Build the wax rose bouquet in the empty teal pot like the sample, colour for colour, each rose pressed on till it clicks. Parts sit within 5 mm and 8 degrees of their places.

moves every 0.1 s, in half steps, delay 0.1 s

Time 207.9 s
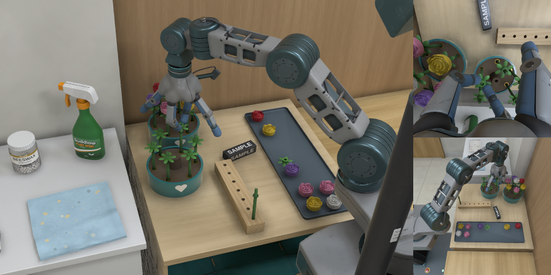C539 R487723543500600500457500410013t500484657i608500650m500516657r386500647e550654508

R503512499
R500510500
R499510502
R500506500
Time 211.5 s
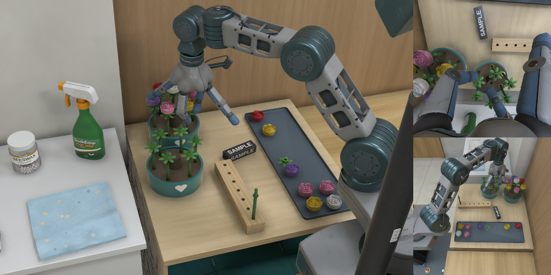C539 R495715543500600500457500410032t500474659i623500639m500525658r377500639e558648507

Rt500455494i478500512m500550494r523500512
Rt500472493m500530493
Rr506500503
Rt500495499
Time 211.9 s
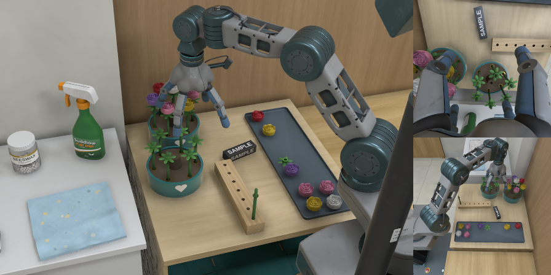C539 R495715543500600500457500410158t500411659i596500656m500589659r404500656e558648507

hold
R510498500t500512500i487500501m500489500r512500500
R528490498t500512500
R555494494t500510500i489500500m500489500r511500500e556482497
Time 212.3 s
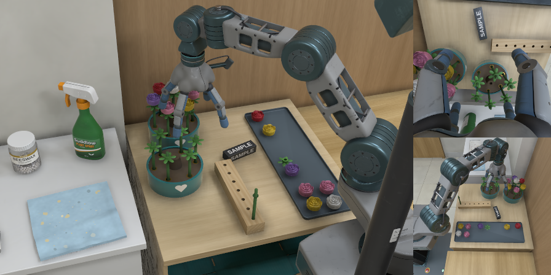C539 R496715542500600500457500410154t500414658i588500658m500587658r413500658e558647507

R582510491500502500500t500511499i490500499m500490499r511500499e581474492
R597524489t500511500i490500500m500490500r511500500e588468488
R600532489499504502500t500511500i489500500m500489500r511500500
R599538490t500512500i489500500m500489500r512500500
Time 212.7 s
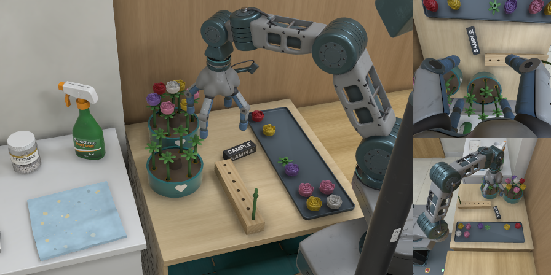C539 R514718540500600501456501410127t500428658i574500658m500574658r426500658e573642505

R599540490498502499500t500511500i489500500m500489500r511500500
R597542489498504499500t500511500i489500500m500489500r511500500
R596544488t500512500i489500500m500489500r511500500
R596546488498504499500t500512500i489500500m500489500r512500500
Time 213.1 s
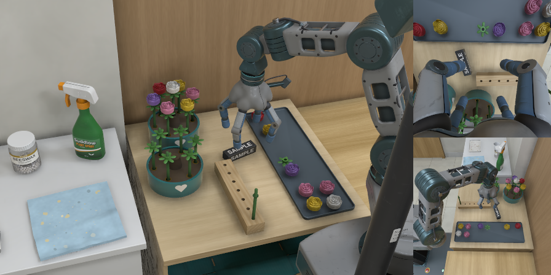C539 R535727538499600500454500411099t500442658i561500658m500561658r439500658e590637502

R594548490t500512500i489500500m500489500r512500500
R592550490501502498500t500512500i488500500m500488500r512500500
R590552489500502500500t500513500i488500500m500488500r512500500
R576548492t500506500i487500500m500487500r513500500
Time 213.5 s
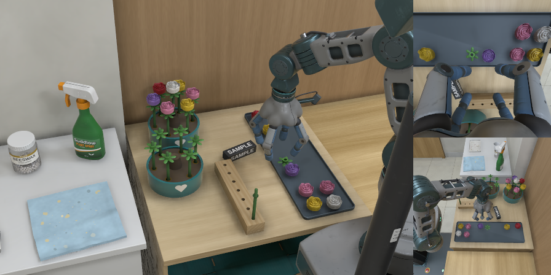C539 R555737536500600500452500412070t500458658i548500658m500547658r454500658e603635499

R555540494t500505500i493500500m500494500r506500500
R531526497501502498500i494500500m500494500r506500500
R511512498t500504499i496500499m500496499r504500499
Rt500506498i490500497m500490497r510500497
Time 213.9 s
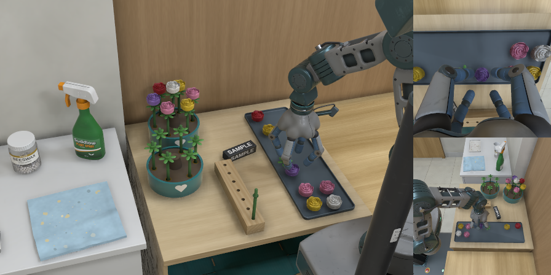C539 R565745535500600500451500413053t500465658i538500658m500538658r464500658e608634499

R500500500t500499500i498500500m500498500r501500500
Rt500498501
R500508500t500497501
R500524500
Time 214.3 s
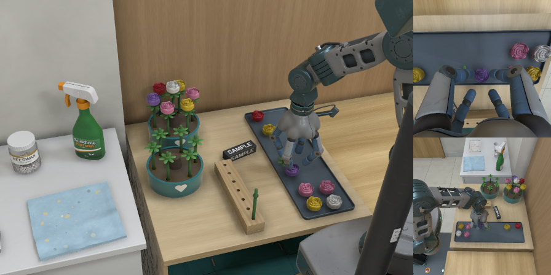C539 R565745535500600500451500413049t500466658i534500657m500534657r466500657e608634499

R500536500
R500542500
R500536500
R500524500
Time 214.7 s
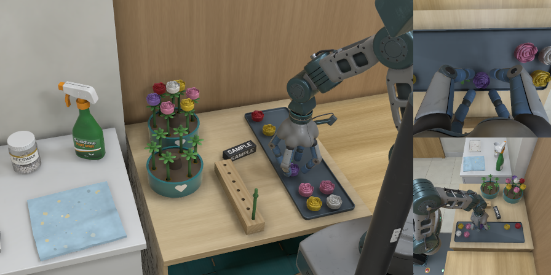C539 R565753535500600500451500413050t500465658i535500658m500534658r466500658e605636502

R500512500
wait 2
R500500500
hold
Rt500512500i487500500m500487500r512500500
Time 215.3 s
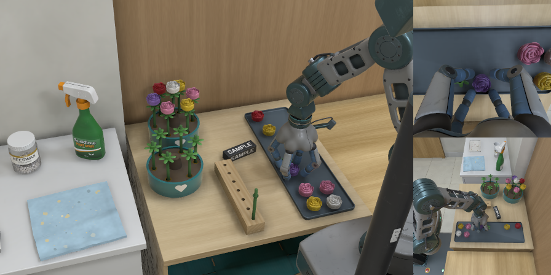C539 R565755535500600500451500413050t500465658i535500658m500534658r466500658e603637503

hold
Ri491500500m500491500r509500500
Rt500502498i495500497m500495497r505500497
Rt500506496i489500494m500489494r511500494
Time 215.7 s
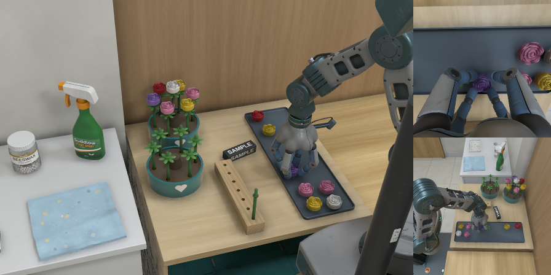C539 R565755535500600500451500413036t500473659i528500659m500528659r472500659e603637503

Rt500509495i484500492m500484492r516500492
Ri485500493m500485493r515500493
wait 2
R500488500
R500476500
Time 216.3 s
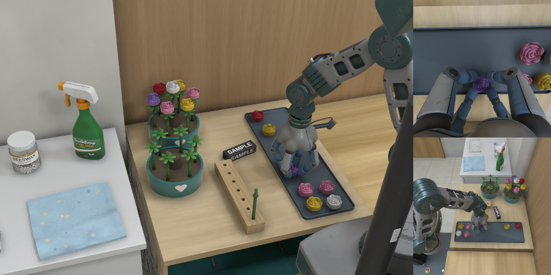C539 R565755535500600500451500413034t500473657i527500657m500527657r473500657e603637503

R500466500
R497458501
R480442498500494500500
R459430496500490500500
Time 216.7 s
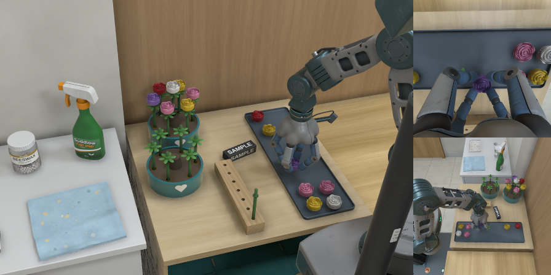C539 R565749535500600500451500413034t500473657i527500657m500527657r473500657e606635500

R434430493498484499500
R418436492498480499500
R408446493498478499500
R405452490500476500500
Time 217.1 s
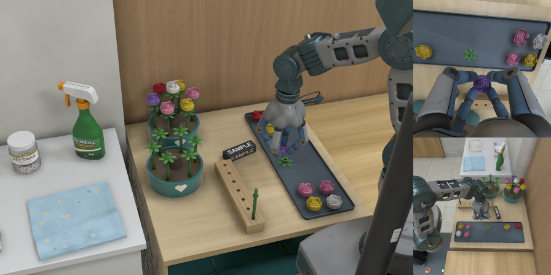C539 R553734534500600500461500408034t500473657i527500657m500527657r473500657e604634497

R402458491500474500500
R400462490500474500500
R398464490500474500500
R398466490500474500500
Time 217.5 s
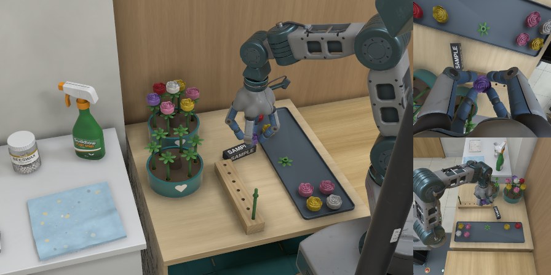C539 R532724532501600500479500402034t500473657i527500657m500527657r473500657e591635499

R398470490499474502500
R396474489501472503500
R396476489502474501500
R394478488502476501500
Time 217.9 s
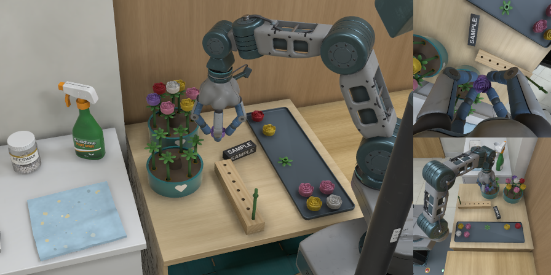C539 R509717529500600500499500400034t500473657i527500657m500527657r473500657e574639501

R393484490500476500500e407544504
R395488491500476500500
R395496491502478501500
R400506490501482503500
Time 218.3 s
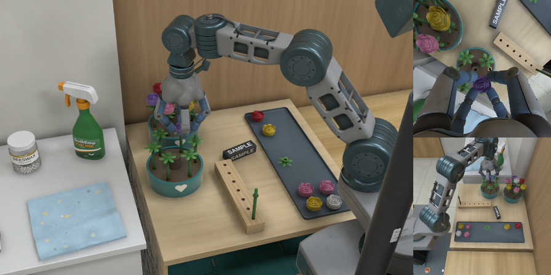C539 R487713527501600500517499401034t500473657i527500657m500527657r473500657e553648501

R425520492501490503500
R456526497e455520491
R481518499e481504492
hold
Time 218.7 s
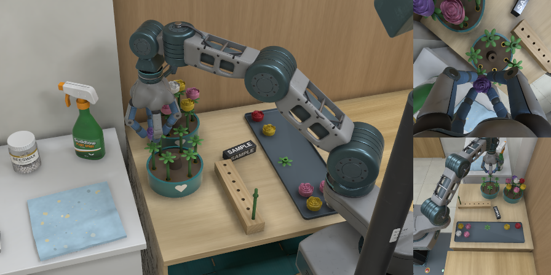C539 R471716525501600500526500403034t500473657i527500657m500527657r473500657e537657500

hold
hold
hold
R502502501
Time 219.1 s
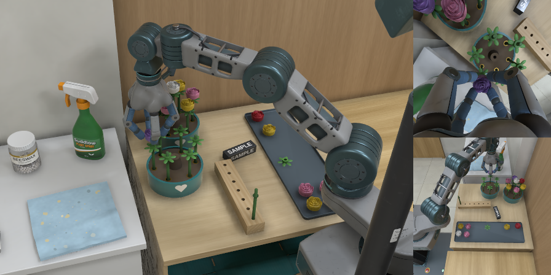C539 R470718525500600500525500403034t500473657i527500657m500527657r473500657e537657499

R503504502
R502508501
R500510500
R500512500
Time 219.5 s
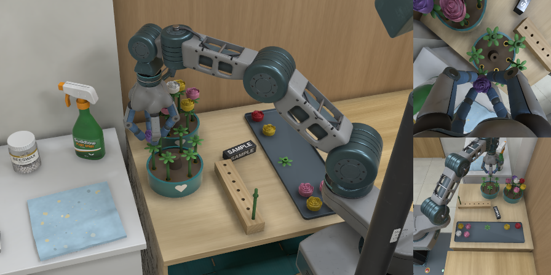C539 R470719525500600500525500403034t500473657i527500657m500527657r473500657e537657499

R500512500
R500510500
R500506500
R499504502
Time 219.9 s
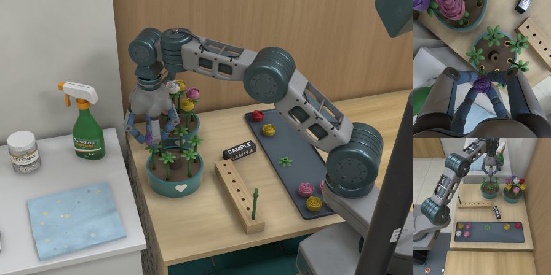C539 R470721525500600500525500403034t500473657i527500657m500527657r473500657e537657500

R499506502
R500508500
R501510498
R500512500
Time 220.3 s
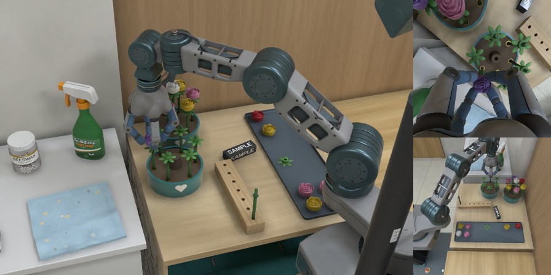C539 R469722526500600500525500403034t500473657i527500657m500527657r473500657e537657500

R500514500
hold
R499500502500500500500
R499500502
